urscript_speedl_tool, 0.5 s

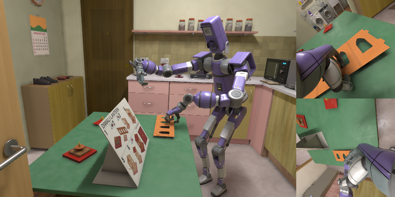R -20 228 1452, 51 0 -86, -16 98 -10, 45, tips 15 17 124, 21 77 126, 4 77 125, -12 77 122. L 179 522 1290, 0 100 0, 99 0 -13, 15, tips 17 -25 107, 17 -66 108, 6 -45 63, -10 -42 56. Base. Camera 1303, 1 25 97, 100 -2 0

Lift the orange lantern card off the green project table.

speedl(in_tool([0.001, -0.006, -0.002, 0.00, 0.00, 0.00]), a=5) # right
rq_move(136) # right
set_thumb([0.000, 0.000, 0.000]) # right
set_index([0.000, 0.000, 0.000]) # right
set_middle([0.000, 0.000, 0.000]) # right
set_ring([0.000, 0.000, 0.000]) # right
speedl(in_tool([0.051, -0.013, -0.140, 0.01, -0.02, 0.33]), a=5) # left
rq_move(255) # left
set_thumb([0.000, 0.000, 0.000]) # left
set_index([0.000, 0.000, 0.000]) # left
set_middle([0.000, 0.000, 0.000]) # left
set_ring([0.000, 0.000, 0.000]) # left
set_base([0.000, 0.000, 0.000])
